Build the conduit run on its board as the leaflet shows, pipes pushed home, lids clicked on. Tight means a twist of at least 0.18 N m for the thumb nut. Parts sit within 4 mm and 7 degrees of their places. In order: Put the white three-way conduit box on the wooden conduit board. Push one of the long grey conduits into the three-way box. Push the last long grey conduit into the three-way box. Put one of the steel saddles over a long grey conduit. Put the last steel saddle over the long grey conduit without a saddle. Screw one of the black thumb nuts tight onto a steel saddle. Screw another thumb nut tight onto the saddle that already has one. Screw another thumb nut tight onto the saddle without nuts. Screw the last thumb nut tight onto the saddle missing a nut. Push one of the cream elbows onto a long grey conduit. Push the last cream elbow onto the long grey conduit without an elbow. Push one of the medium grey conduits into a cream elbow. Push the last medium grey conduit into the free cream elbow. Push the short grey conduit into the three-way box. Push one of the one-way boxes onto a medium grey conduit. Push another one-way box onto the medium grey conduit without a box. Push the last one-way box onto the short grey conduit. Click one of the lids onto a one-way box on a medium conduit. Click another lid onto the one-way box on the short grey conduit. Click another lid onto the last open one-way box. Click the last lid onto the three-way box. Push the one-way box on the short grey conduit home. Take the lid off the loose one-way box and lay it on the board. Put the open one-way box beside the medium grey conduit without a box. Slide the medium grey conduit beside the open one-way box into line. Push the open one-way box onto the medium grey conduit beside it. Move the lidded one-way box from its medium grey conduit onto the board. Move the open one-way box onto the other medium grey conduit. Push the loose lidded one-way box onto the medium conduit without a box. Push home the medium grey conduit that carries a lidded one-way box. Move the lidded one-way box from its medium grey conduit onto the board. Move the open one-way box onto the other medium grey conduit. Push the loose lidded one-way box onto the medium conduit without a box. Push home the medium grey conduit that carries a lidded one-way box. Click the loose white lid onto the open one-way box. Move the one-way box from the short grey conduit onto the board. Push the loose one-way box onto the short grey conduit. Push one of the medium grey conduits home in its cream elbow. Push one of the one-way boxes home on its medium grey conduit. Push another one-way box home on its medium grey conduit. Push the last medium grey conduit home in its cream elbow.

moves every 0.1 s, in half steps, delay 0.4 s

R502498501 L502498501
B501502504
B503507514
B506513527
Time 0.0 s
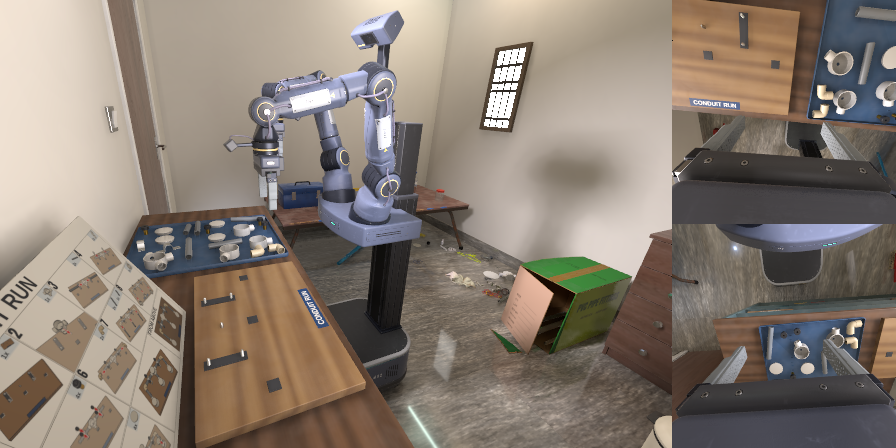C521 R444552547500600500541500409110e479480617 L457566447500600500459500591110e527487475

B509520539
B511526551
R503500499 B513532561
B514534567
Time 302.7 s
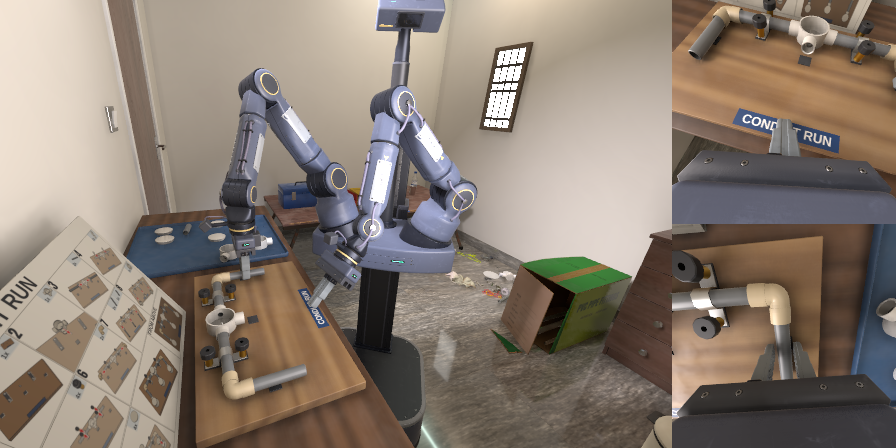C521 R442612432500600500459500591026e449493482 L491615401444573461443500582000e538502455

R450486555500532500500
R443496558500536500500
R442496562502536501500
R441496563502536501500
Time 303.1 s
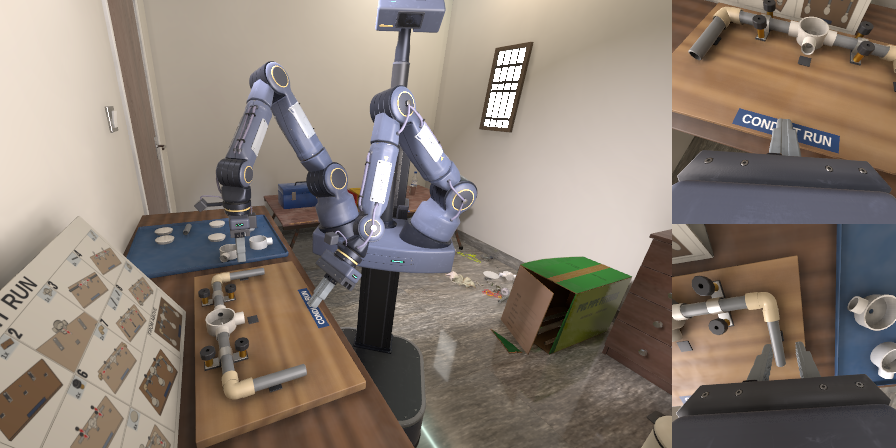C521 R437601438499600499470500595033e454488492 L491615401443572461443499582000e537502455

R442496562500538500500
R439496562500538500500
R442496562500536500500
R442496562500536500500
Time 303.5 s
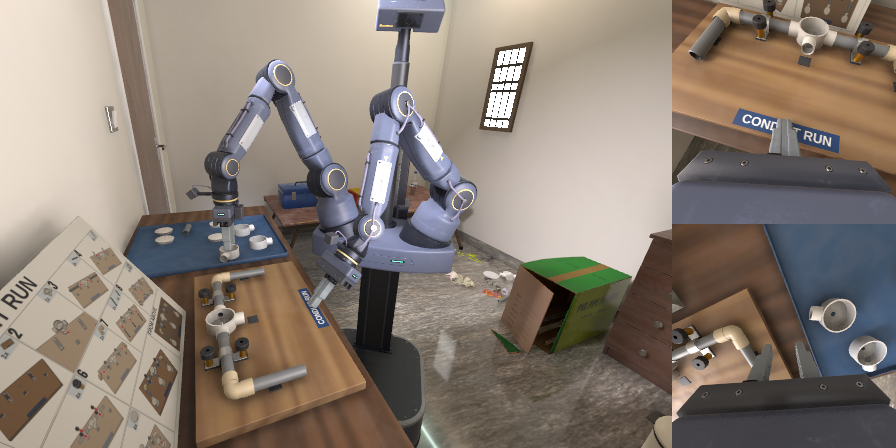C521 R424600451499600500496500600033e456486497 L491615401443572461443499582000e537502455

R442496562502536501500
R443496560502536501500
R442496562500538500500
R442496562500538500500
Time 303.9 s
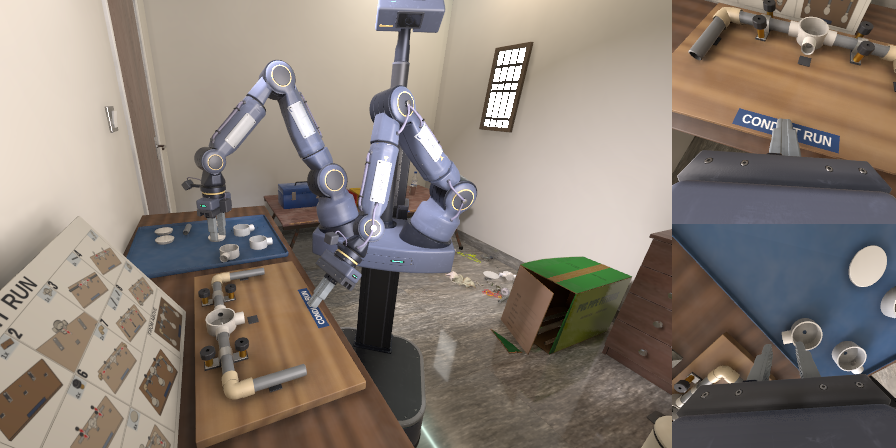C521 R410599467500600500528500596033e456486499 L491615401443572461443500582000e537502455

R442496562502536501500
R443496563502536501500
R444496561499536502500
R443496560500536500500
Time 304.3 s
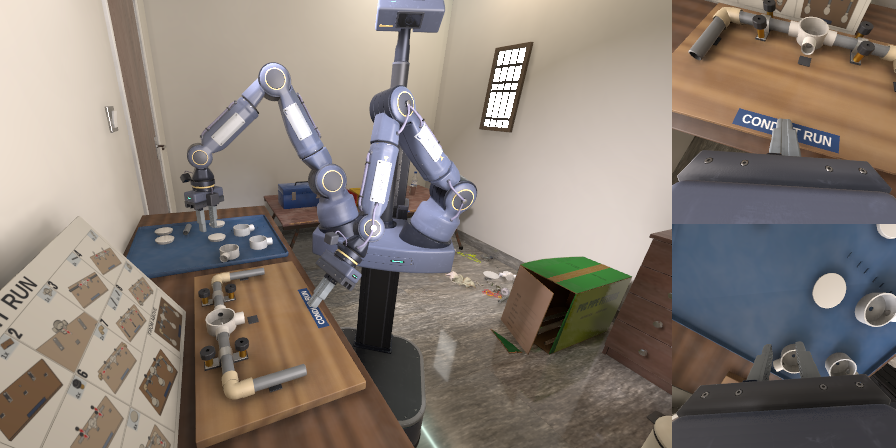C521 R398599479500600500551500586033e453488500 L491615401443572461443499582000e537502455

R442496562500536500500
R442496562500536500500
R442496562502536501500
R442496562502538501500
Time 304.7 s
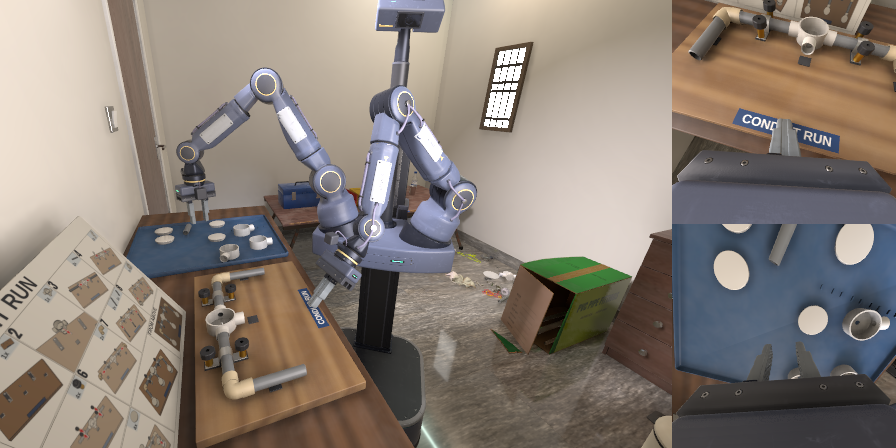C521 R384598494500600500575500567033e447491500 L491615401443572461443500582000e537502455

R443496560499536502500
R448500554499532502500
R457510545500528500500
R474534531502518501500
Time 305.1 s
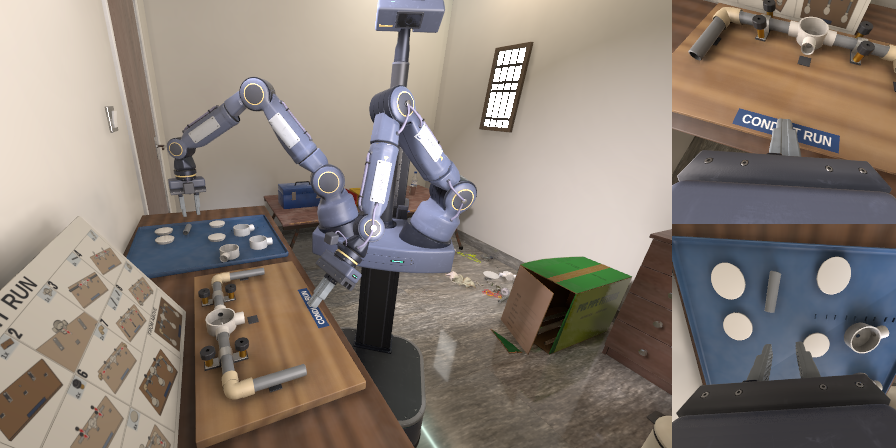C521 R371597508500600500590500543033e439498501 L491615401443572461443500582000e537502455

R488552514502508501500
R497546505
R500528500
R503514499499500502500
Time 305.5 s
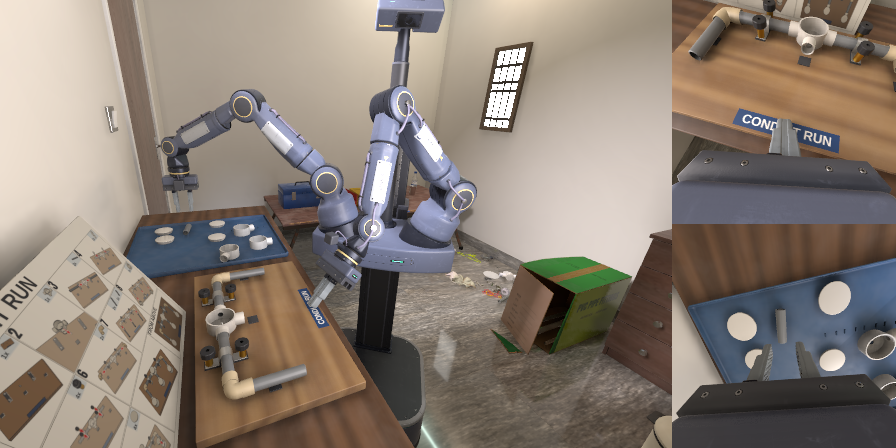C521 R363601516500600500596500527033e432506503 L491615401443572461443500582000e537502455

R503508499
hold
hold
hold
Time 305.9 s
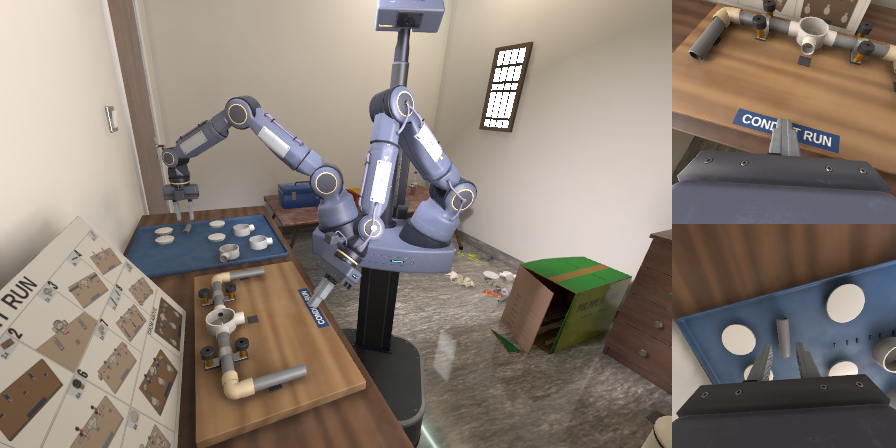C521 R363608517500600500597500526033e429509503 L491615401443572461443500582000e537502455

R502518496
R503538495
R505544496
R503532499
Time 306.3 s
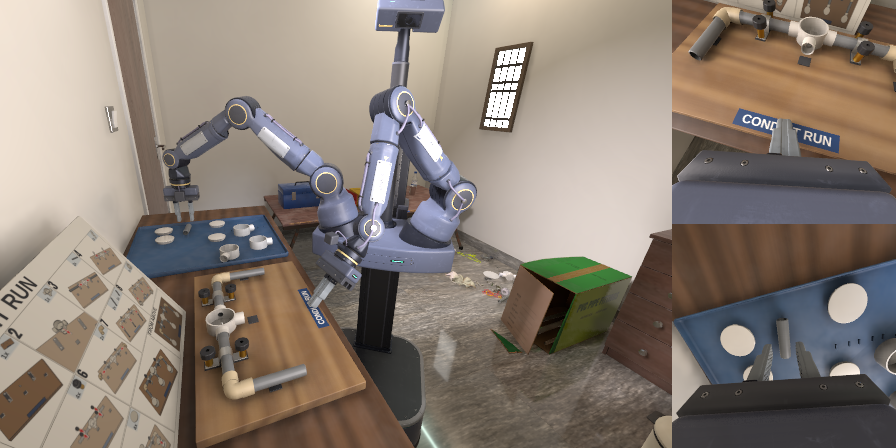C521 R363609517500600500597500526033e429510504 L491615401443572461443500582000e537502455

R502522501
R502512501
hold
R503502499
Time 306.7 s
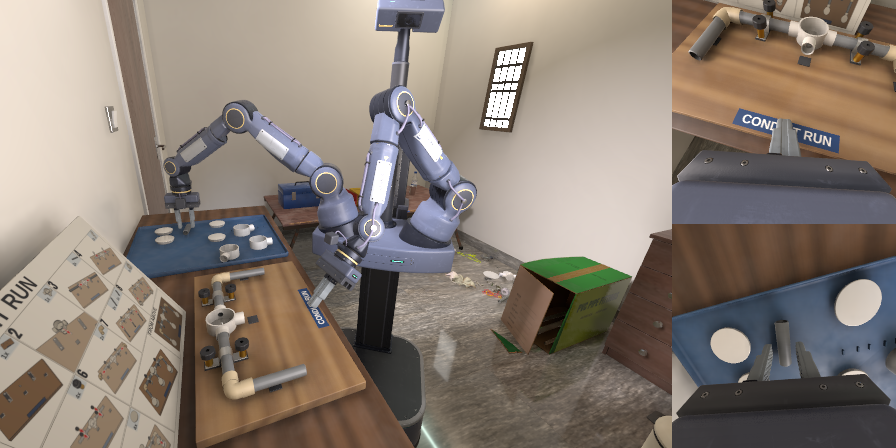C521 R363617516500600500597500526033e426513503 L491615401443572461443500582000e537502455

R501500498500500500467
hold
hold
hold
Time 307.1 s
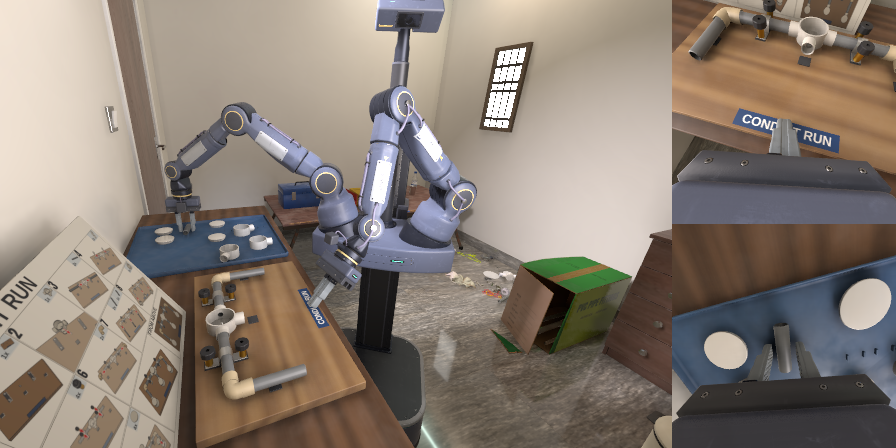C521 R363619516500600500597500526033e425514504 L491615401443572461443500582000e537502455

hold
hold
hold
hold
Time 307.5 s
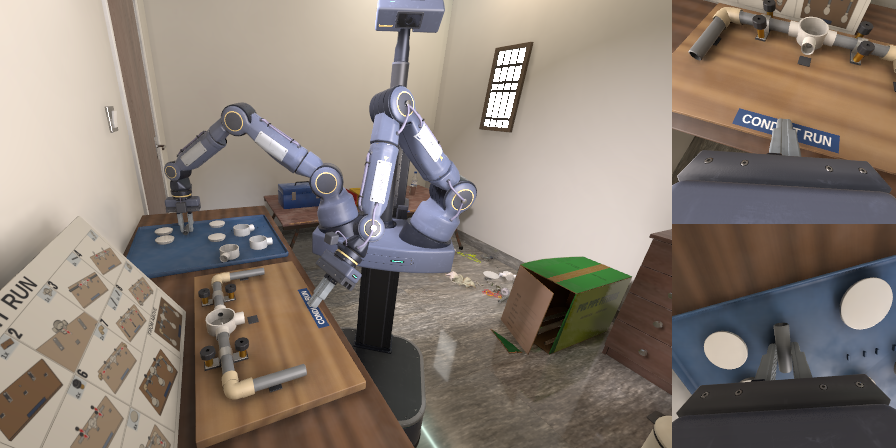C521 R363619516500600500597500526019e425514504 L491615401443572461443500582000e537502455

R502470501
R503438499
R507420495500498500500
R514418487500494500500
R530438466500486500500
R548466444500478500500
R561486429501472498500
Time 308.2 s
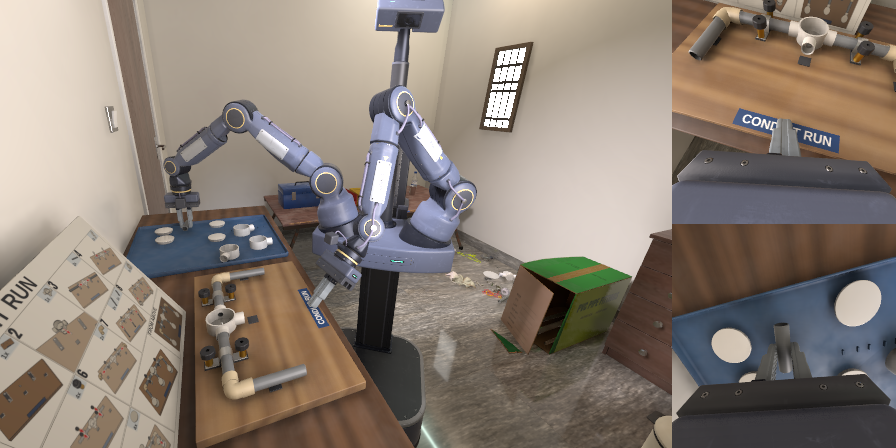C521 R363609516500600500596500527019e429509503 L491615401443572461443500582000e537502455

R569494419501468498500
R570498417500468500500
R572496418500468500500
R574496415500466500500
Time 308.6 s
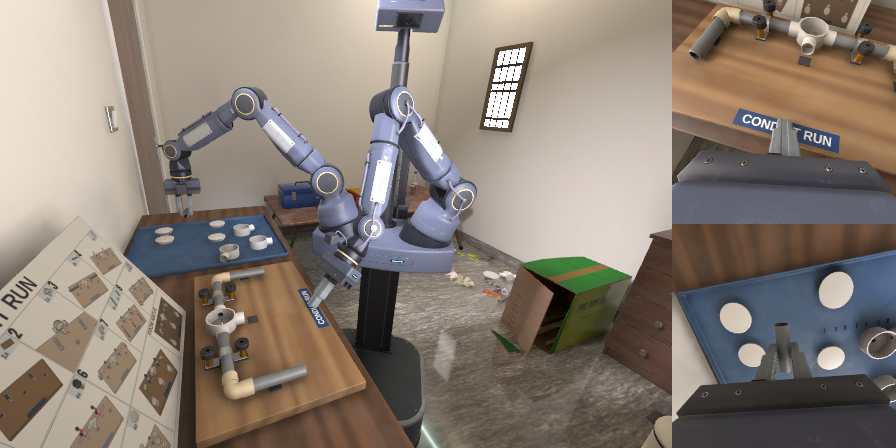C521 R372600505500600500591500541019e438499501 L491615401443572461443500582000e537502455

R574496415500466500500
R573496417498468499500
R570496417498468499500
R571496416500468500500
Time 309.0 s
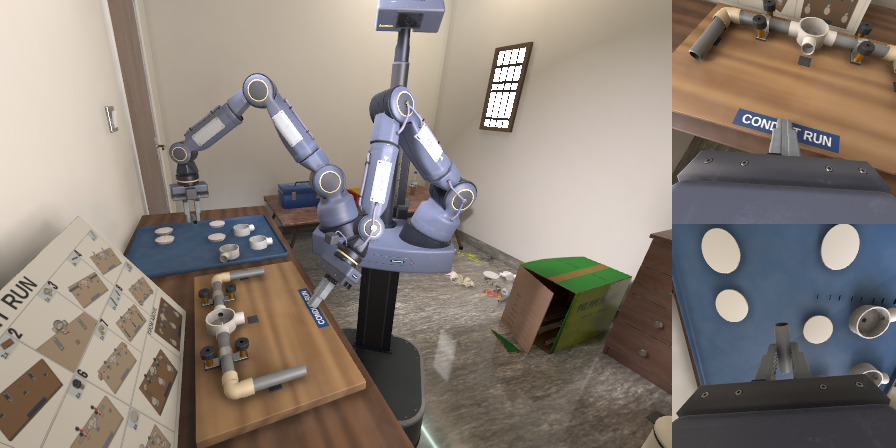C521 R387599487500600500578500562019e447492498 L491615401443572461443499582000e537502455

R573496417501468498500
R572496418501466498500
R572498418500466500500
R571498420500468500500
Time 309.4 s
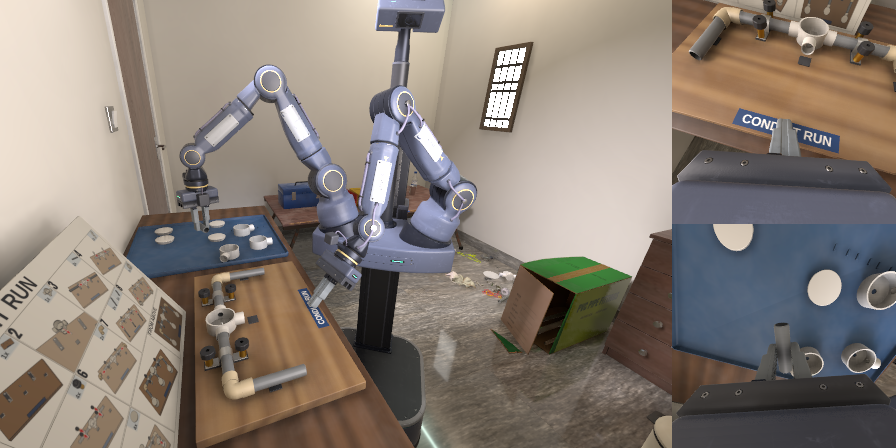C521 R400599471500600500563500578019e453488497 L491615401443572461443499582000e537502455

R572496418498468499500
R573496417498468499500
R573496417500466500500
R572496418500466500500
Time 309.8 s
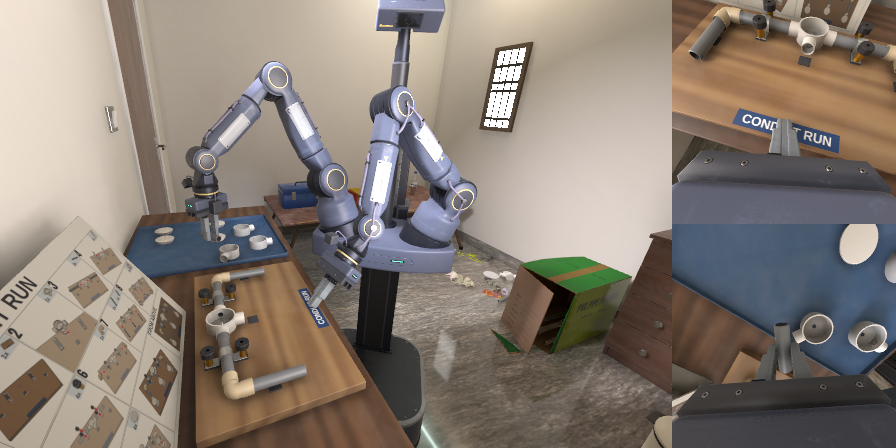C521 R415599453500600501542500591019e454487494 L491615401443572461443499582000e537502455

R572496418500468500500
R573498417500468500500
R571498420498468499500
R571496420498468499500
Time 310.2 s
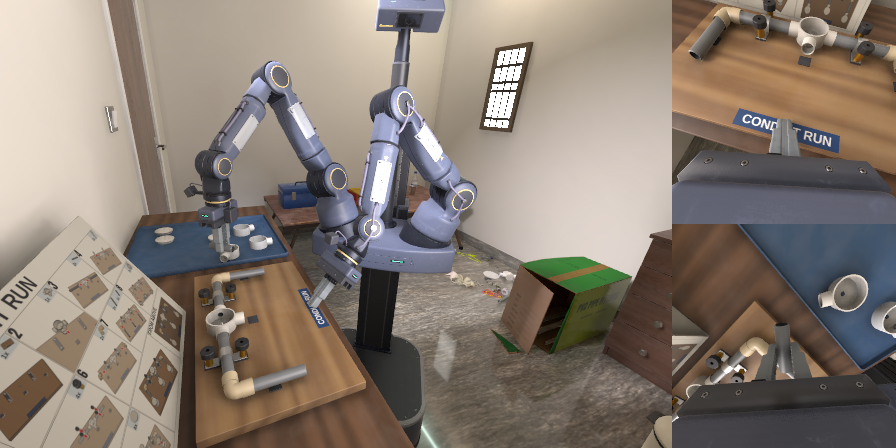C521 R431598432500600500515500599019e453488487 L491615401443572461443499582000e537502455

R571496420500468500500
R571496420500468500500
R570498422498468499500
R565504426498470499500
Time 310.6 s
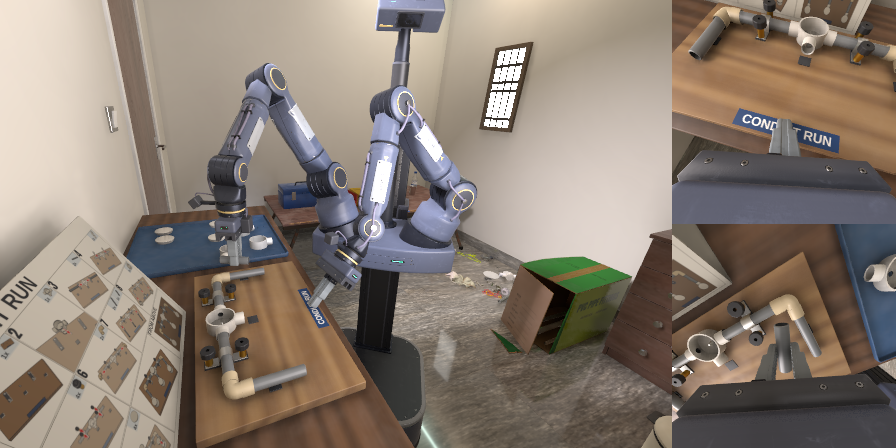C521 R446597414500600500490500600019e452492476 L491615401443572461443499582000e537502455

R554514438500476500500
R534534462500484500500
R518550484
R506546497
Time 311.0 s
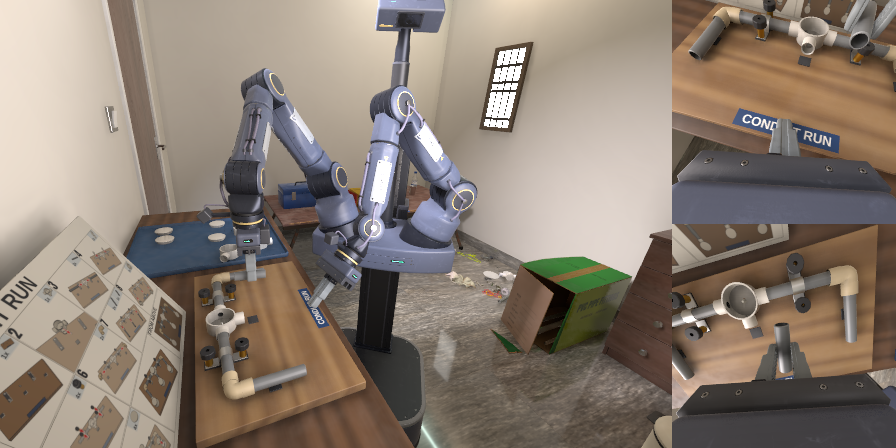C521 R459597398500600500469500595019e454498462 L491615401443572461443499582000e537502455

R502530501
R502514501
R502506501
R502502501
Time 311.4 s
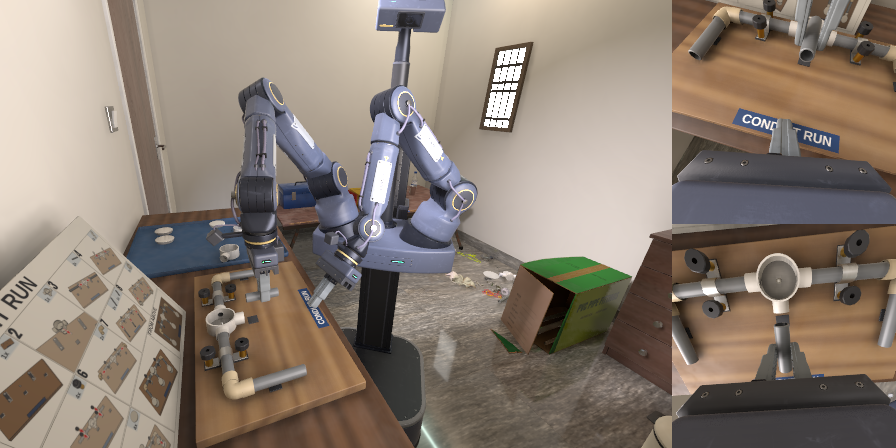C521 R465605391500600501460499592019e454503454 L491615401443572461443499582000e537502456

hold
hold
hold
R500518500499498502500
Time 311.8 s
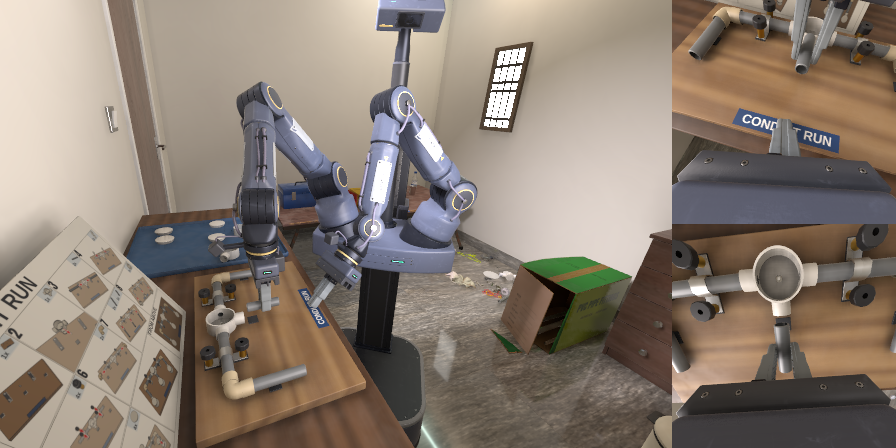C521 R465609391500600501460500592019e454504453 L491615401443572461443499582000e537502456

R497534501
R493530501
R488516496
R485506494
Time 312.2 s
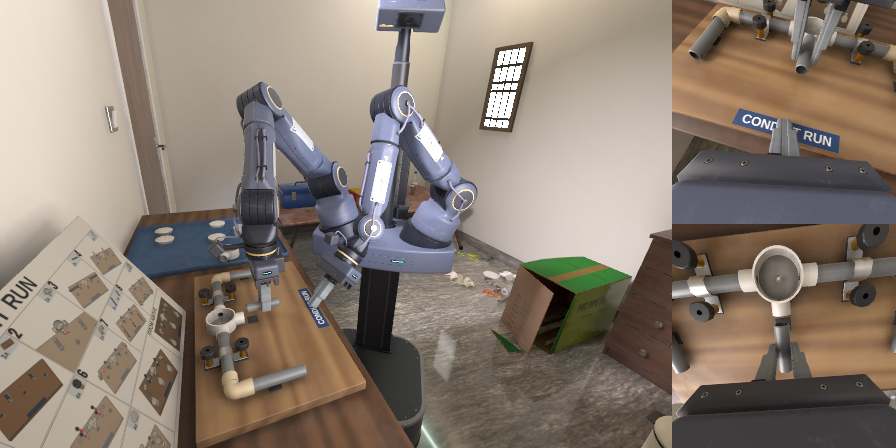C521 R465611391500600500459500591019e454505452 L491615401443572461443499582000e537502455

R483500493
R477500492
R473500490
R472500489
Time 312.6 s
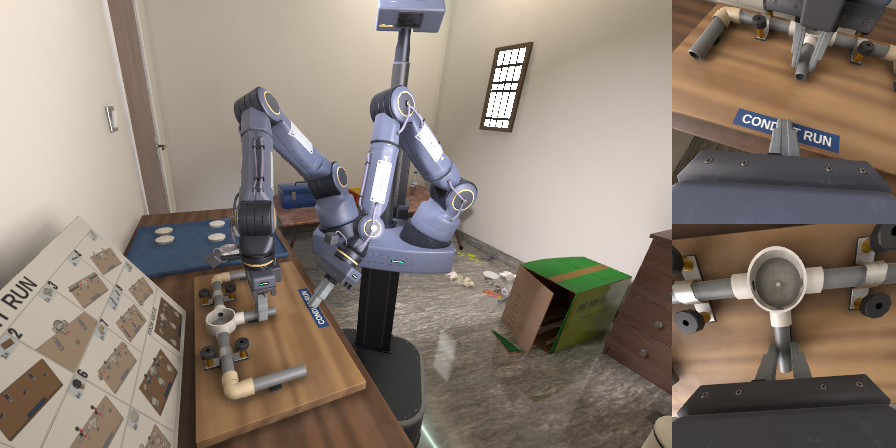C521 R463615390500600500459500591019e452507450 L491615401443572461443499582000e537502455

R473500490
R479500493
R477500492
hold
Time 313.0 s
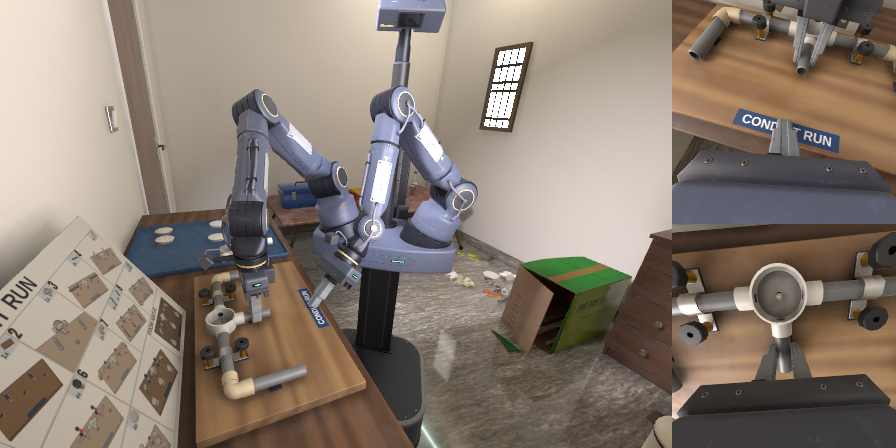C521 R459615389501600501459500591019e451509450 L491615401443572461443499582000e537502455

hold
R488502496
R500502500
R506502501
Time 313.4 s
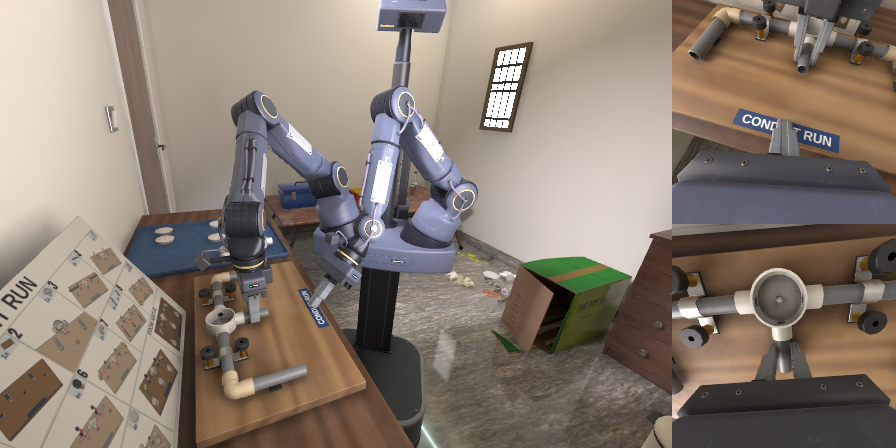C521 R459615389502600501459499591019e451510450 L491615401443572461443499582000e537502455

R508500502
R507500504
R507500504
hold
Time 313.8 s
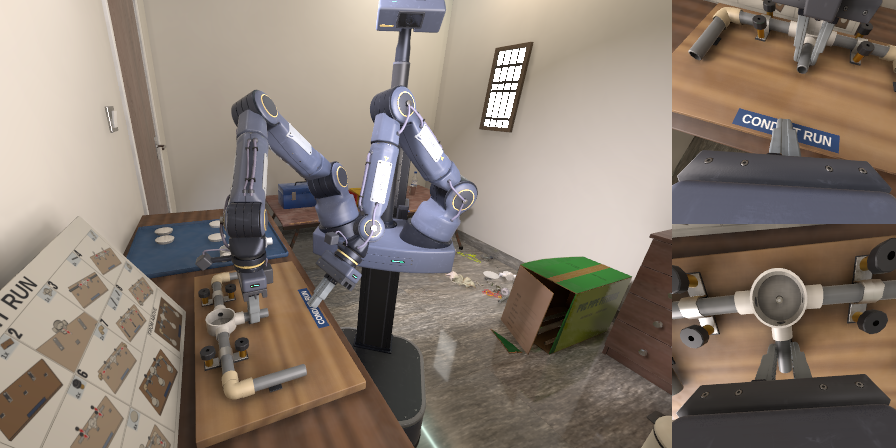C521 R459615389500600500460500591019e451509450 L491615401443572461443499582000e537502455

hold
hold
R504500502
R502500501500500500510
R502498501500500500507
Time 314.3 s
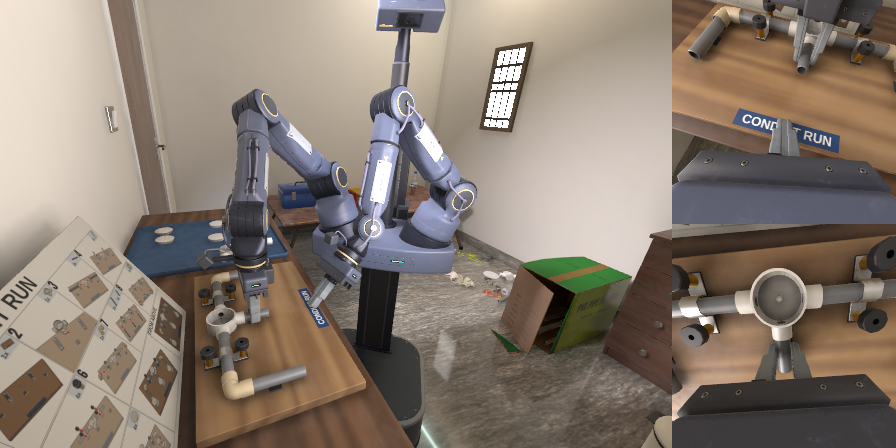C521 R460615389499600500460500591019e452508450 L491615401443572461443499582000e537502455

hold
hold
hold
hold
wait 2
